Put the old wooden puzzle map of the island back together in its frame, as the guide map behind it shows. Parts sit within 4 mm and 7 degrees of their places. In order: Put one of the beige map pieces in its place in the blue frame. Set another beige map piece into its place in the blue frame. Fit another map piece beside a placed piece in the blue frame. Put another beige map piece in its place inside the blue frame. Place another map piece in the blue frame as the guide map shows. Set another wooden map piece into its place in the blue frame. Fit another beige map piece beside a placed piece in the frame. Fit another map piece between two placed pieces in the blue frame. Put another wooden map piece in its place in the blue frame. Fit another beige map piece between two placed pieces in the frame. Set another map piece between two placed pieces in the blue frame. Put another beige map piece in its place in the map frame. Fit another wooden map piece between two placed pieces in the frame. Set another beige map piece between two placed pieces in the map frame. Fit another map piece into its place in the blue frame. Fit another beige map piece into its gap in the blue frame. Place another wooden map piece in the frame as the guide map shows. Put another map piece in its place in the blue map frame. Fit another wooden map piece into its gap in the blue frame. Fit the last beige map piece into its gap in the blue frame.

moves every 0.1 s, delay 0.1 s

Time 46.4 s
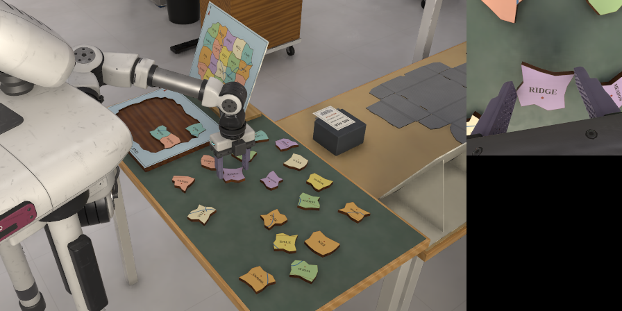C538 R496733528499600499589501546067e409658536

R475492548500520500500
R471497554500522500500
R470500557500523500500
R469501558501524500500
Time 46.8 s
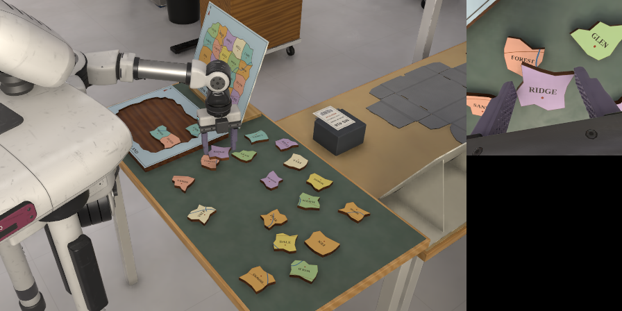C538 R486728547499600499598501521067e398661535

R470500558501524500500
R470500558501524500500
R470500558501524500500
R470500558501524500500
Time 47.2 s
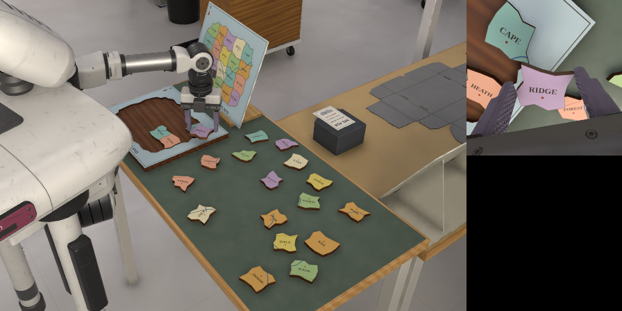C538 R473728572499600499599501486067e392666535

R470500556500524501500
R473500551500522501500
R478500544501519500500
R485501532501513500500
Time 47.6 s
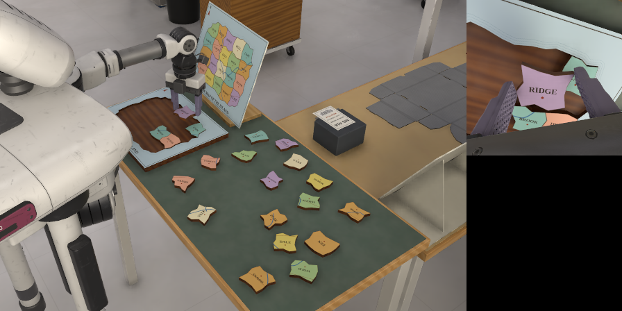C538 R461729595499600498589500454067e395671537

R491504520501508500500
R496507509501505501500
R498508503
R501509501
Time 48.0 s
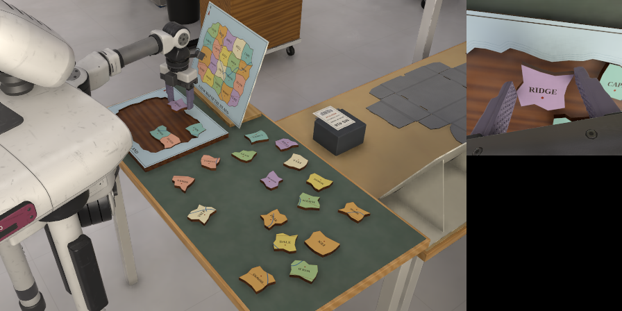C538 R456730605498600499582501442067e398673538

R501510500
R501509500
R500506500
hold
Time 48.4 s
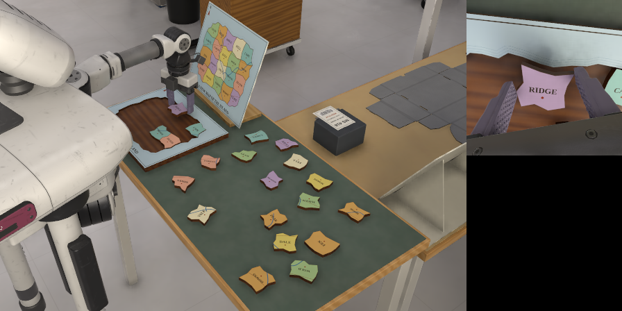C538 R456734605498600499581501442067e398675538

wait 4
R499500500
R499501499500499500500
R499502499
R499503500
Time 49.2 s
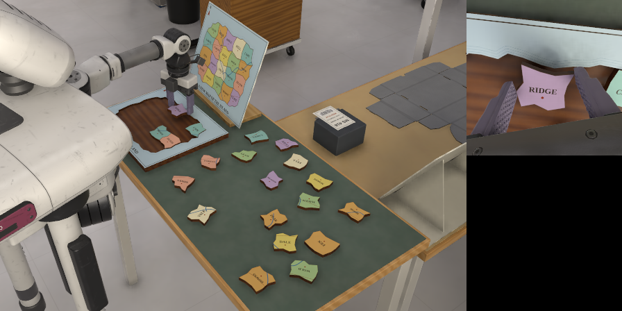C538 R456735605498600499582501442067e397675538

R500503500
R500504500
R500505500
R501505501
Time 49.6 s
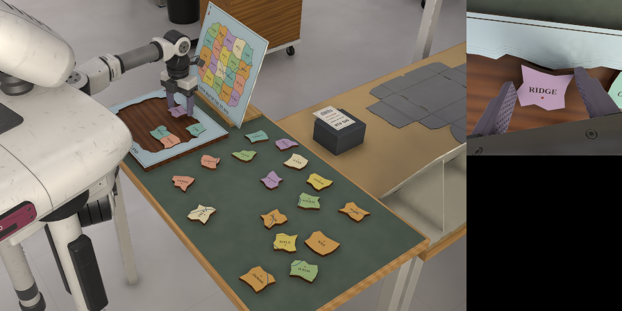C538 R455736605498600499582501442067e397676538

R501503501
hold
hold
R500500500500500499510
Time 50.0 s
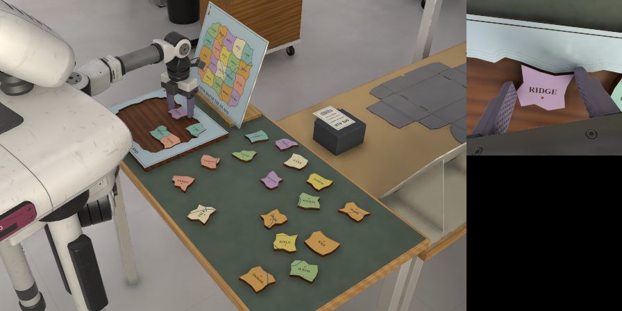C538 R456738605498600499582501442067e397677538

R500500500500500499507
R500500500500500500500
hold
hold
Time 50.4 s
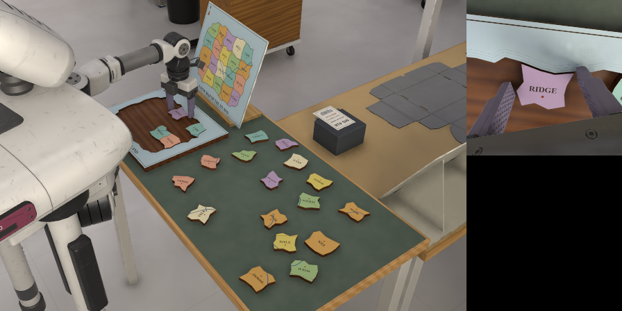C538 R456738605499600499582501442077e397677538

hold
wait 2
R500497500
R501493500
R502489498
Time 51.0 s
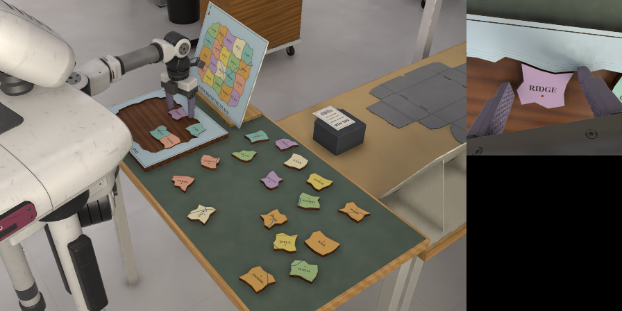C538 R456737605498600499582501442074e397677538

R504487495500501500500
R511488487500504500500
R519491478500506500481
R529495467500508500500
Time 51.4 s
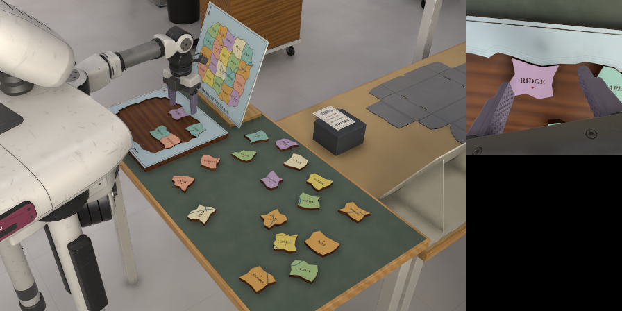C538 R459732601499600499580501439074e397674538

R536498460500510500500
R541500455499512500500
R543501453499512499500e510501503
R545501452500512499500e514502504
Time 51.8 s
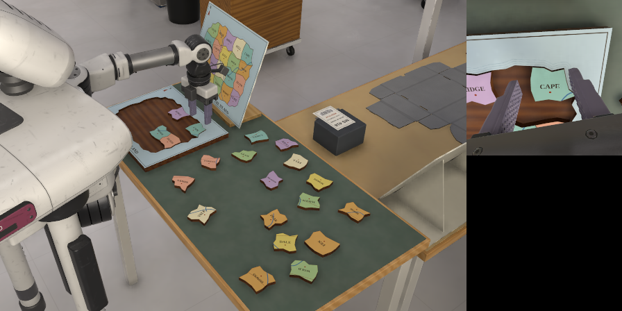C538 R475731584498600500569501428055e398671538

R545501453500512500500
R546501456499512500500
R545503459499511500500
R540507464500509499500
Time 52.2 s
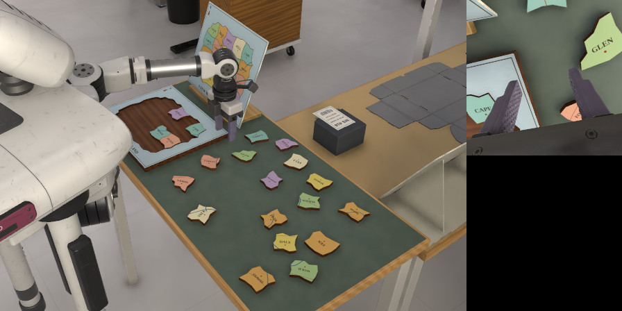C538 R494732565499600500556501417055e407672540

R532509472500507499500
R521510482499505500500
R512510490499503500500
R505509496
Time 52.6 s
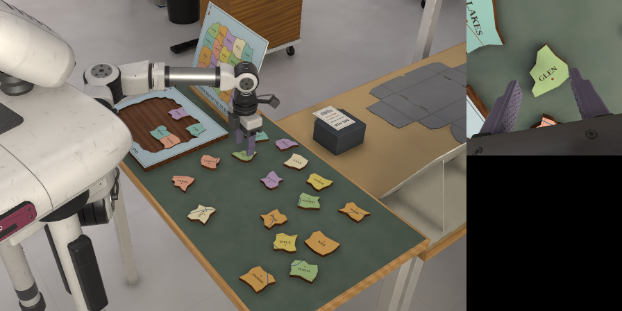C538 R506735554499600500548500412055e417673541

R501506498
R500503500
hold
hold
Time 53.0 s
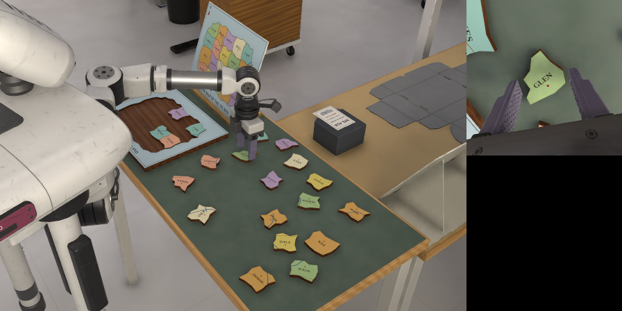C538 R507738554499600499547500412055e418674541

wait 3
R500501500
R500503500
R500504500
R500505500
R500505500
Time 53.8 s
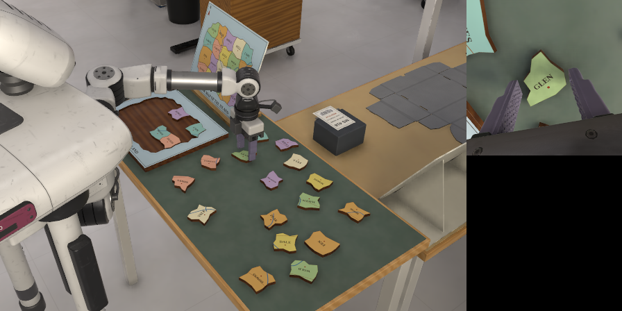C538 R507739554499600499547500412055e418675541

R500504500
R500503500
R500502500
hold
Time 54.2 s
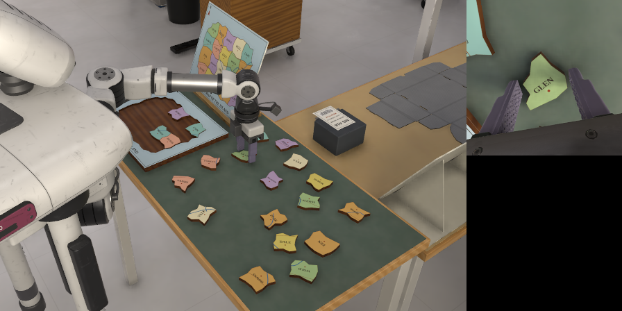C538 R507740554499600499547500412055e418676542

R500500500501500500482
hold
hold
hold
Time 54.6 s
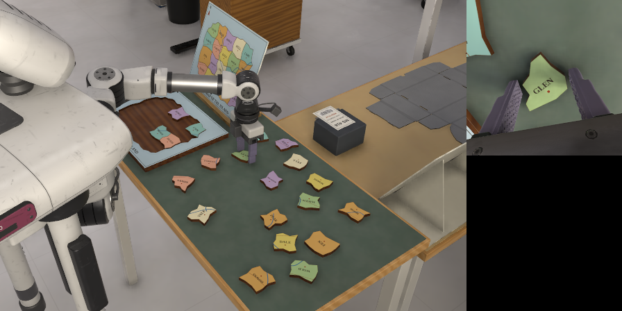C538 R507741554499600500547501412050e418675542

hold
hold
R500496500
R500491501
R498485502
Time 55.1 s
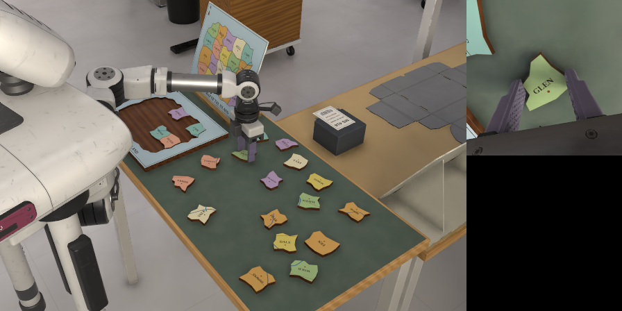C538 R507740554499600500547501412047e418675542

R496480504
R489479511500501500500
R482481520500503500500
R472486529499505500500
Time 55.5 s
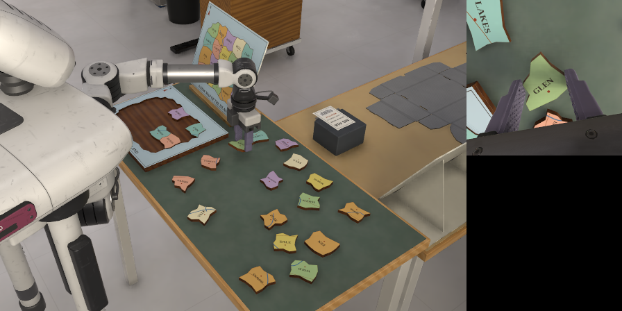C538 R503731557499600500546501411047e416672541

R465492536499506500500
R461497541500506500500
R459499542501506500500
R459500543501506501500
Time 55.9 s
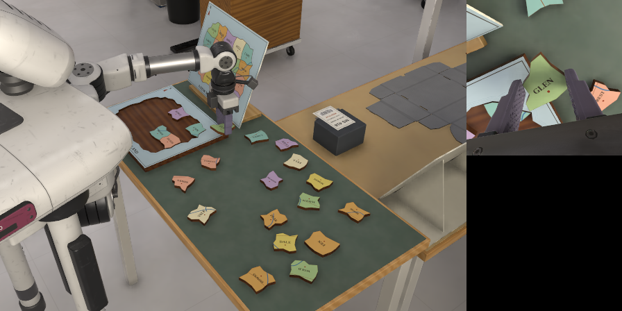C538 R489728573500600499538500408047e407671540

R459500543500506501500
R459500543500506500500
R458500543500507500500
R458500543501507500500
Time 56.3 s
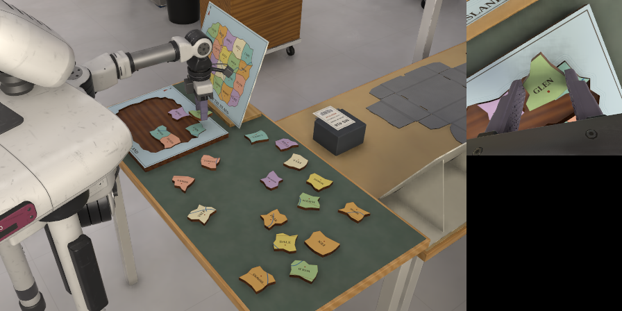C538 R471728591499600499530499405047e400673538

R459500543501507500500
R459500543501506501500
R460500542501506501500
R464500538501506500500
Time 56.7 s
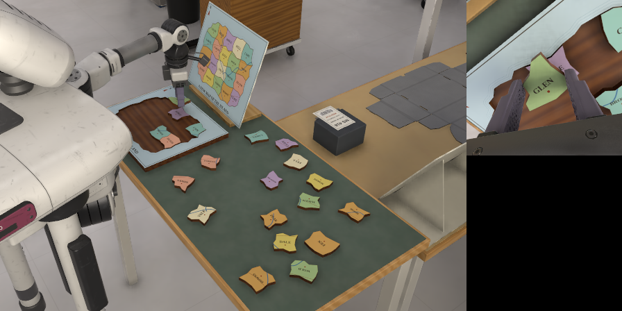C538 R453728609499600499521500402047e398674538

R470500532500505500500
R478502523500504501500
R487504515
R494506507501501500500
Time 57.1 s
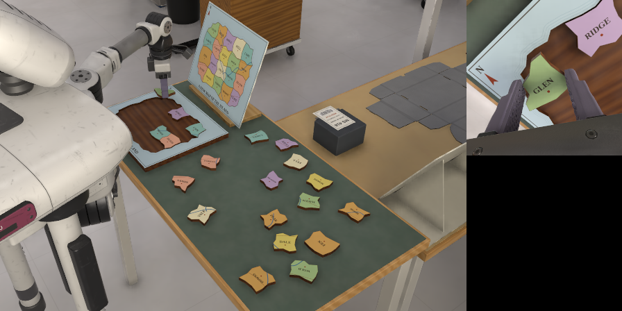C538 R441729621499600499514499401047e404676540

R498508503
R499510501
R501511500
R501509500
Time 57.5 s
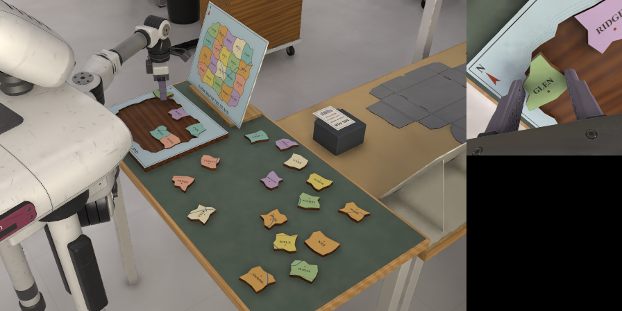C538 R440733623499600500513500401047e405678540

R500505500
R500502500
hold
hold
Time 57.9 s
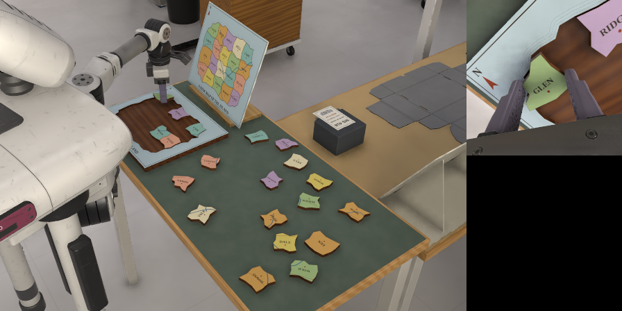C538 R440735623499600500513500401047e404679540

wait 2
R500500499
R500501499
R500502499500499500500
R500503499
R500504500
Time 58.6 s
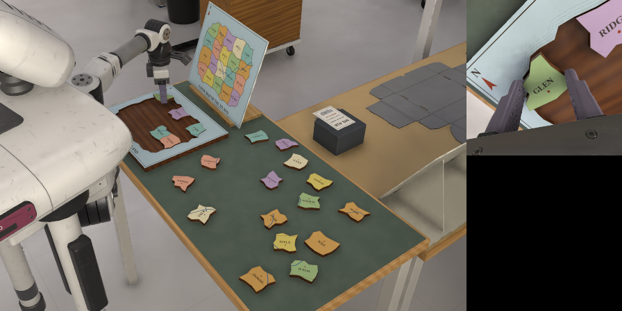C538 R440735622499600500514500401047e404679540

R500505500
R501505501
R501505501
R501503501
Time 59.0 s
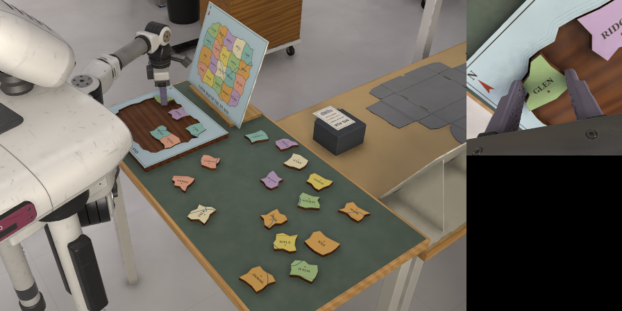C538 R440737622499600500514500401047e404680540

R500501501
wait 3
R500500500500500500510
R500500500500500500507
hold
hold
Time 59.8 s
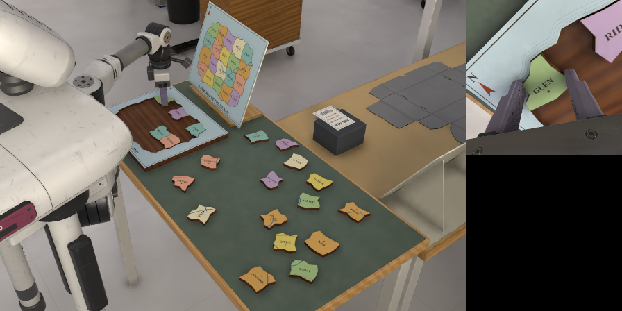C538 R441738623499600500514500401047e405681541

hold
hold
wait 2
R500497500
R500492500
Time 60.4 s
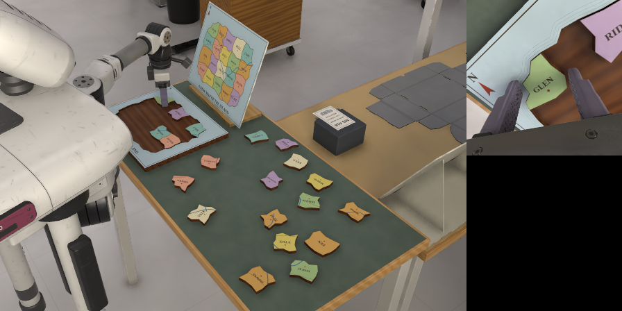C538 R441738623499600500514500401054e405681541

R501487498
R504485494500501500500
R510485486500503500500
R517487477500504500509
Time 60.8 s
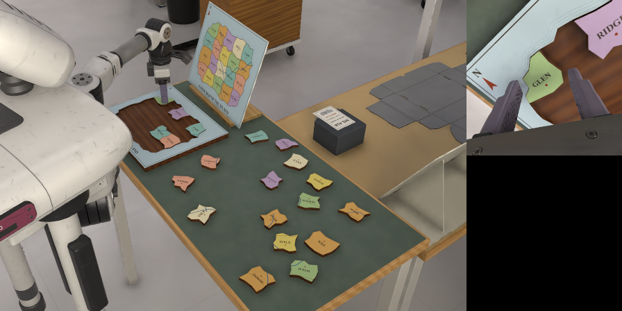C538 R441733622499600500514500401054e404678540

R524493466500505500500
R530498457499506500500
R534499451499507500500
R537499449499507500500
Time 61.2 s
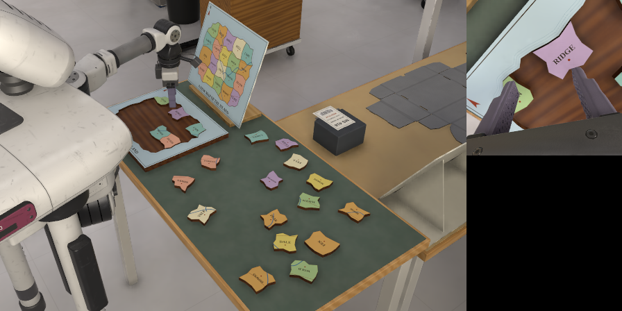C538 R451730608499600500506500400063e396675538

R537500448499508500500e494500498
R537501448499508500500
R537501448499508499500
R537500448500508499500
